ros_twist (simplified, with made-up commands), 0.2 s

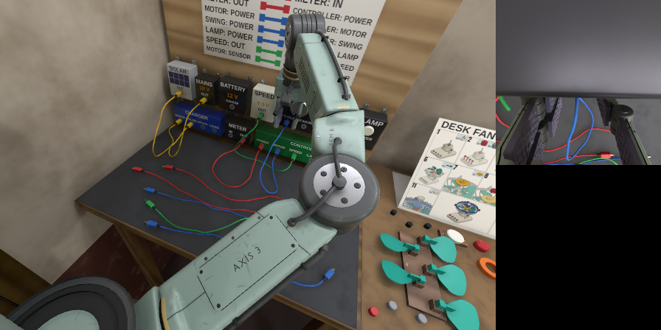R 841 -74 179, 19 0 -98, 1 -100 0, 37. Base. Camera 252 -152 523, 70 22 -68, 36 -93 8

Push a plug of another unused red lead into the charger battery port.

twist: {linear: {x: -0.050, y: -0.019, z: 0.069}, angular: {x: 0.00, y: 0.00, z: -0.17}}
gripper: {position: 0.048}
cmd_vel: {linear: {x: 0.000, y: 0.000}, angular: {z: 0.00}}
